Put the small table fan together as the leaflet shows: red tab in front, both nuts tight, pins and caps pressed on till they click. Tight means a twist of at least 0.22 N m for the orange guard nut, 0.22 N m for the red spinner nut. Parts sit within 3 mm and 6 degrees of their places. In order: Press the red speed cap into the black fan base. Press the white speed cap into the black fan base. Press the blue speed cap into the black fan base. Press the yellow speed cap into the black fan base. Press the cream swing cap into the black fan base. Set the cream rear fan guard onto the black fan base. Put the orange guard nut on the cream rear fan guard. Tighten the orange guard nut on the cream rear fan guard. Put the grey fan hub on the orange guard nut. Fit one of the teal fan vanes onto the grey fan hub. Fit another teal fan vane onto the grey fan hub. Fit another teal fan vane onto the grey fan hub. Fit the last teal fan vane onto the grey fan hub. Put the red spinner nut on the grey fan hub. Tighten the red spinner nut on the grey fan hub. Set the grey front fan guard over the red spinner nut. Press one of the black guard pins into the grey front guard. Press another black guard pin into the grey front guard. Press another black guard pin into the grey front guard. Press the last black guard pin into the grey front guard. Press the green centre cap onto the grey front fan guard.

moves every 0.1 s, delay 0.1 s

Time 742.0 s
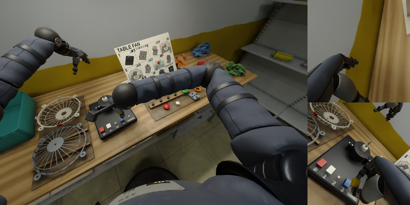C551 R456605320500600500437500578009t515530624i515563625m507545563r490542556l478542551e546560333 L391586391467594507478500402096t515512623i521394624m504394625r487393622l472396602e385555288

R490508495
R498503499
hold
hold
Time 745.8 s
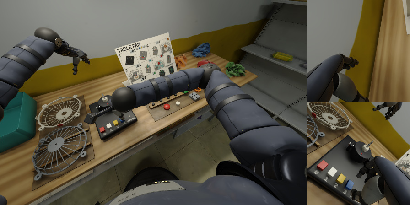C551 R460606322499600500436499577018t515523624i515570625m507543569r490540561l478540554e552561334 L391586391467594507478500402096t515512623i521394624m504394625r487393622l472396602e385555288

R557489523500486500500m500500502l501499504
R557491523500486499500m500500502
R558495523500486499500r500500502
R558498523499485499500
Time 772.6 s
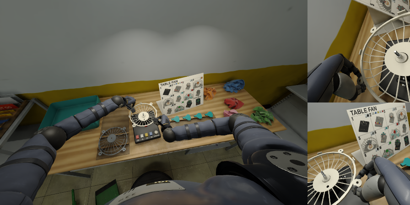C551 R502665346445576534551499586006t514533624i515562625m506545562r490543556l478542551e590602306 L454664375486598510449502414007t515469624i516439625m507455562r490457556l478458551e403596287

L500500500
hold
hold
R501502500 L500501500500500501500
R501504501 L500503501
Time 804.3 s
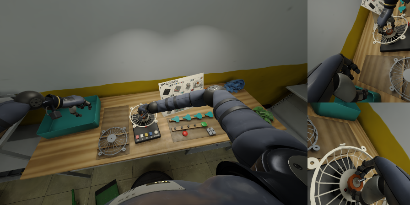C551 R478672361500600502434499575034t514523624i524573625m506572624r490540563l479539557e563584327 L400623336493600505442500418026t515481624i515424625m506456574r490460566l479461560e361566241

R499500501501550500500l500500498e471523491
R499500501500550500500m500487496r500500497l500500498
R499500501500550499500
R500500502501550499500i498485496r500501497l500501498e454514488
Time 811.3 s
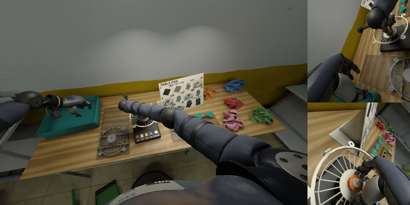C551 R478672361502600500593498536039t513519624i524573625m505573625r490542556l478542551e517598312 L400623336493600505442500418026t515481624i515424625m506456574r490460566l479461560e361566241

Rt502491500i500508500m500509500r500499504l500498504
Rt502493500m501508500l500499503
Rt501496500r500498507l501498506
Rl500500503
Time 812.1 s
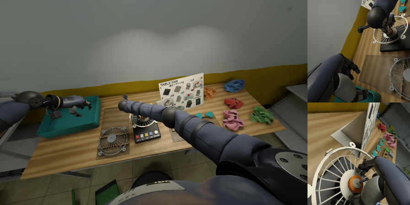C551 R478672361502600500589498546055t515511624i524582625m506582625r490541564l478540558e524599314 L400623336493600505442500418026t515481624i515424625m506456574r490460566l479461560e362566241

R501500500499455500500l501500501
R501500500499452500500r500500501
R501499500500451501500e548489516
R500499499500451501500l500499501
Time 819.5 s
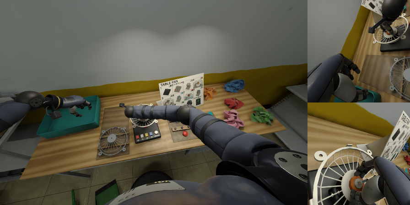C551 R477673361502600500560499580033t513523624i524569625m506573625r490543556l478542551e535601316 L400623336493600505442500418026t515481624i515424625m506456574r490460566l479461560e362566241

R504500497500508500500t510527491m499483494
Rt512525492i497490497m499484494
hold
Rt513523494i498491498m499485495
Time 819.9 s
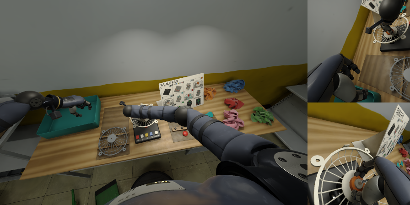C551 R477673361501600501565499576033t512523624i524569625m507574625r490543556l478542551e534602316 L400623336493600505442500418026t515481624i515424625m506456574r490460566l479461560e362566241

Rt513522494
Rt512520494i498492498m498486495
Rt506510498i498496499m499493498
R503499498t499500500i499500500m499500500
R503498498t499499500i500502500m500501500
Rt499498500i500503500m500503500
R502495498t499497500i499503500m500504500
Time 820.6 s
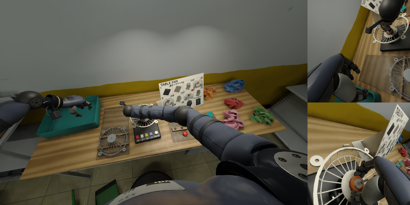C551 R478672361502600501565498576037t513521624i525571625m507575626r490543556l478542551e534602316 L400623336493600505442500418026t515481624i515424625m506456574r490460566l479461560e362566241

R501491499t500491500i499508500m500508500r500498502l500499502
R500482500t502491500i499510500m500506500r500499504l500499503
R501472500i499508500m500503500r500497505l501498506
R514471498500502500500i499503500r500499506l500499504e520490511
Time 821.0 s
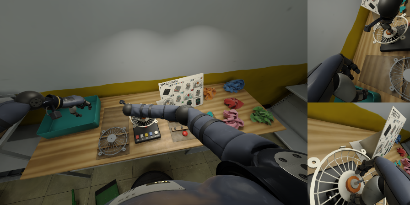C551 R478668361502600500566499575051t513514624i524579625m507582626r490542558l478541552e535601317 L400623336493600505442500418026t515481624i515424625m506456574r490460566l479461560e361566241

R534479494500505500500t501500500l500500503e536494510
R552490491500507500500t501500500r500500504l500500502e549500505
R560499489499507500500e555504499
R563504488499508500500r500500502e556504494
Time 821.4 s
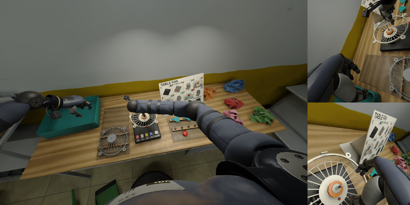C551 R494659358502600501571498570055t515512624i524582625m507582626r490540564l478540557e555599321 L400623336493600505442500418026t515481624i515424625m506456574r490460566l479461560e361567241

R563505488499508500500l501500501e555502491
R562505489500508500500r500500501e554499488
R561505489500508500500e552497485
R562506489499508500500l500499501e550494482
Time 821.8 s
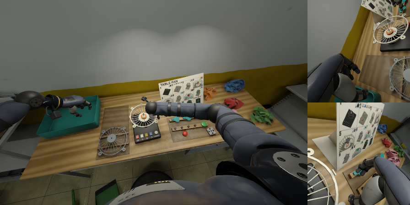C551 R517661354501600500578499563055t515512624i524582625m507582626r490540565l479540558e573599317 L400623336493600505442500418026t515481624i515424625m506456574r490460566l479461560e361566241

R562507489499508500500e548491480
R562508489500508500500e546489478
R562508489500508500500e544487476
R561508489500508500500e541485475
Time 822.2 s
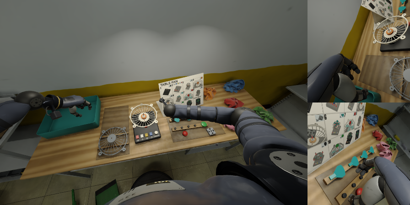C551 R543664349501600500585499553055t515512624i524582625m507582626r490540566l479539559e594596309 L400623336493600505442500418026t515481624i515424625m506456574r490460566l479461560e361566241

R561509488500508500500e537483475
R561510488500508500500e534481475
R561511489500509500500
R561512489500508500500
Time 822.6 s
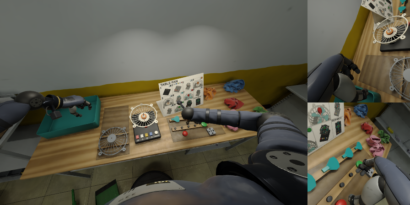C551 R573668344500600500591499541055t515512624i524582625m507582626r490540566l479539559e614586295 L400623336493600505442500418026t515481624i515424625m506456574r490460566l479461560e361566241

R561512489500508500500
R561512489500508500500
R560512489500508500500
R547516492500506500500
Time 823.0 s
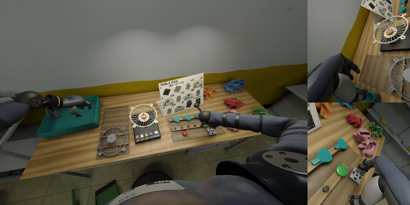C551 R596673340500600500595500531055t515512624i524582625m507582626r490540566l479539559e621580287 L400623336493600505442500418026t515481624i515424625m506456574r490460566l479461560e361566241

R527523495500504500500
R510521498
hold
R500501500
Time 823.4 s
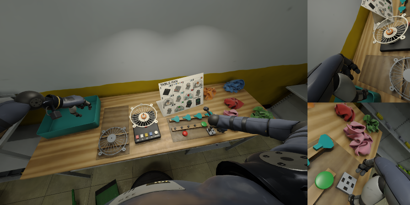C551 R609681337500600500597500525055t515512624i524582625m507582626r490540566l479539559e623580284 L400623336493600505442500418026t515481624i515424625m506456574r490460566l479461560e361566241

hold
hold
R500500500
R500502501t500495500i500505500m500505499
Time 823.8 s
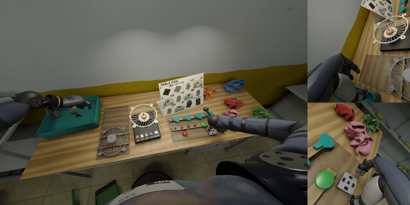C551 R610681337500600500597500525055t515512624i524582625m507582626r490540566l479539559e623580284 L400623336493600505442500418026t515481624i515424625m506456574r490460566l479461560e361566241

R501509503t500492500i500508500m500508499
R503517504500499500500m500507500e494508506
R503520504t500496500
R502519504
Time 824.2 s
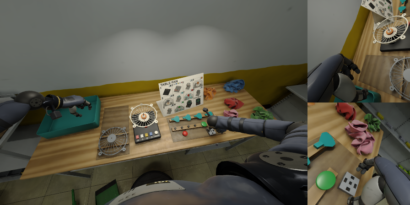C551 R610685338500600500597500525068t515505624i524588625m507589625r490540566l479539559e621582286 L400623336493600505442500418026t515481624i515424625m506456574r490460566l479461560e361566241

R500518501
R500515500
R500508500
hold
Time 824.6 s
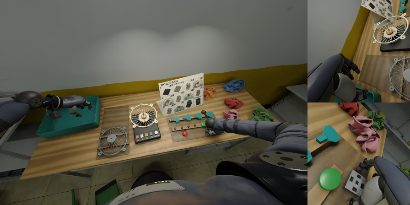C551 R611693339500600500597500526071t515504624i524589625m507590625r490540566l479539559e618587287 L400623336493600505442500418026t515481624i515424625m506456574r490460566l479461560e361566241

hold
Rt500502500i500499500m500499500
Rt500511500i500491500m500491500
Rt500513500i500488500m500488500
Rt500512500i500488500m500488500
Rt500506500m500492500
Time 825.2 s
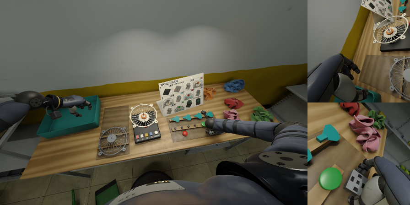C551 R611693339500600500597500526052t515514624i524580625m507581626r490540566l479539559e618587287 L400623336493600505442500418026t515481624i515424625m506456574r490460566l479461560e361566241

Rt501508500m499497499r500500499l500500499
Rt502521497i499492499m499492498r500500497l501500498
Rt503532492i499487498m499488496l501500497
Ri499486497m500487496r500500497
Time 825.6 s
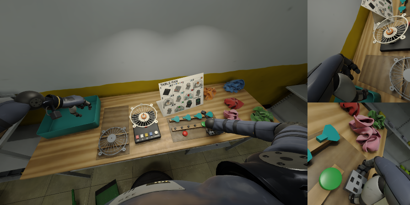C551 R611693339500600500597500526048t515515625i524578626m506578625r490540565l479539559e618587287 L400623336493600505442500418026t515481624i515424625m506456574r490460566l479461560e361566241

Rt502532491i499482496m500483495r500500497l501500497
Rr500500497
Rr500500497l500501498
Rr500500497l500500498
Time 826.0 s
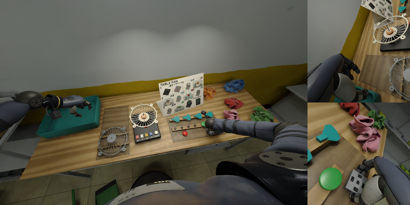C551 R611693339500600500597500526046t515517624i524578625m507578625r490540561l479539555e618587287 L400623336493600505442500418026t515481624i515424625m506456574r490460566l479461560e361566241

R500497500
R500493499i498483497r500501498l500501498
R500487500
R500482500
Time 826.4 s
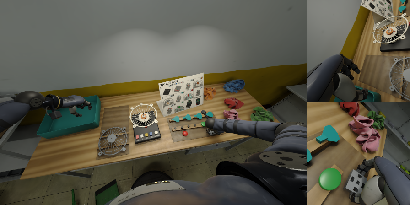C551 R611691339500600500597500526046t515517624i524578625m507578625r491540558l479540553e619586287 L400623336493600505442500418026t515481624i515424625m506456574r490460566l479461560e361566241

R500480500t503532491r499501499l500501499
R500483499
R500489500
Rr500501499l500501499
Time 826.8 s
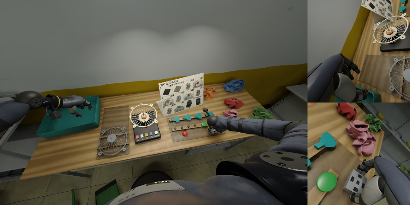C551 R611684339500600500597500526046t515517624i524578625m507578625r490541557l478541552e622582286 L400623336493600505442500418026t515481624i515424625m506456574r490460566l479461560e361566241

R500499500
hold
hold
R494494501500496500500
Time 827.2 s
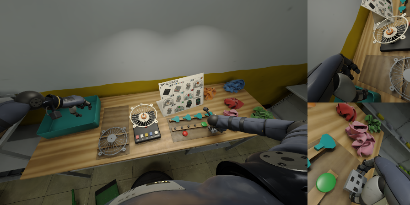C551 R611683339500600500597500526046t515517624i524578625m507578625r490542556l478542551e622581285 L400623336493600505442500418026t515481624i515424625m506456574r490460566l479461560e361566241

R484484503500490500500
R468478505500482500500
R453479507500474500500
R444480509500469500500e498498506
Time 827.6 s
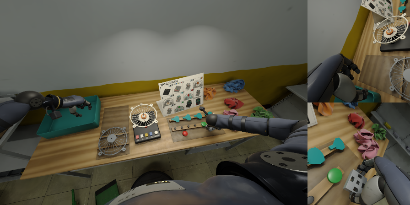C551 R601677341500600500590500544046t515517624i524578625m507578625r490542556l478542551e623579285 L400623336493600505442500418026t515481624i515424625m506456574r490460566l479461560e361566241

R442481510500467501500e495500509
R442481510500467501500e495501509
R442482508500468500500e493503511
R442483509500469500500
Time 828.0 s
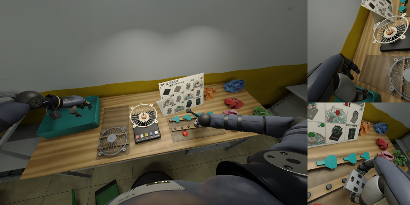C551 R576668345500600500559500581046t515517624i524578625m507578625r490542556l478542551e622579288 L400623336493600505442500418026t515481624i515424625m506456574r490460566l479461560e361566241

R442483509500471501500
R441484509500474501500
R441485510500477500500
R441487510500479500500e476511525
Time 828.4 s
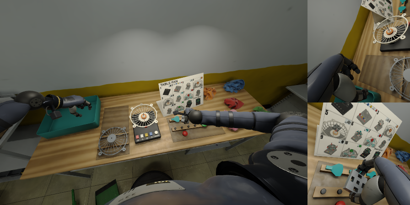C551 R548661349501600500518500598046t515517624i524578625m507578625r490542556l478542551e614583297 L400623336493600505442500418026t515481624i515424625m506456574r490460566l479461560e361566241

R441488510500482501500e473509527
R441489510500485501500e468510528
R440490509500487500500e464511528
R440491509500489500500e459512527
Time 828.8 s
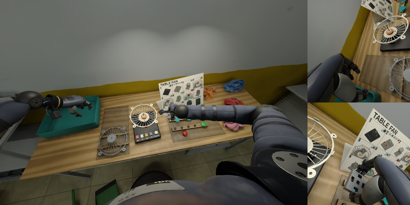C551 R522656353500600500494500600046t515517624i524578625m507578625r490542556l478542551e600588309 L400623336493600505442500418026t515481624i515424625m506456574r490460566l479461560e361566241

R440492509500492500500e456511525
R440492510500494501500e453509523
R440493510501494501500e451507521
R441495509501494500500e450505518
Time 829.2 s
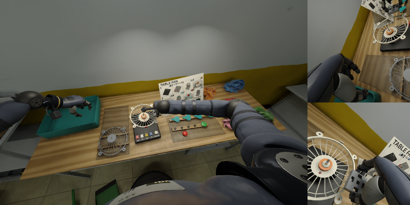C551 R500653357500600499484501599046t515517624i524578625m507578625r490542556l478542551e586591317 L400623336493600505442500418026t515481624i515424625m506456574r490460566l479461560e361566241

R442497509500494500500e449504514
R456506507500496500500e460506507
R477518503e477509500
R494519500501499501500
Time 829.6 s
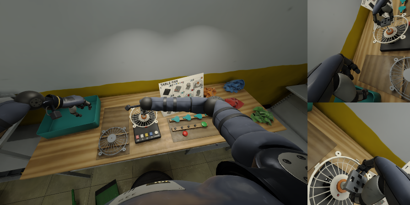C551 R479656360501600499477501597046t515517624i524578625m507578625r490542556l478542551e564594322 L400623336493600505442500418026t515481624i515424625m506456574r490460566l479461560e362566241

R500509500
hold
R500500500500500500500
hold
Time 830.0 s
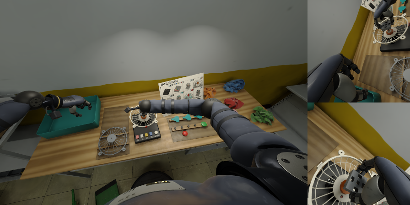C551 R478658361500600500476500597046t515517624i524578625m507578625r490542556l478542551e562595322 L400622336493600505442500418026t515481624i515424625m506456574r490460566l479461560e361566241

hold
hold
R502502500500497501500
R503504500499495501500
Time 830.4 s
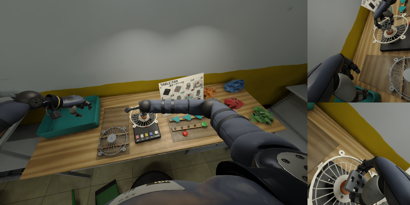C551 R478658361500600500476500597046t515517624i524578625m507578625r490542556l478542551e563595322 L400623336493600505442500418026t515481624i515424625m506456574r490460566l479461560e361566241

R502506500
R500505500
R500504500
R500503500
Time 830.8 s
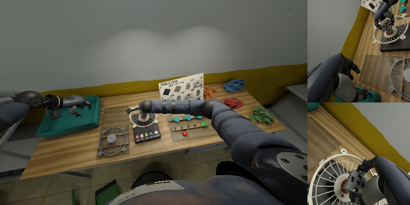C551 R478661361499600499472501596046t515517624i524578625m507578625r490542556l478542551e564596321 L400623336493600505442500418026t515481624i515424625m506456574r490460566l479461560e361566241

hold
hold
hold
R500504500
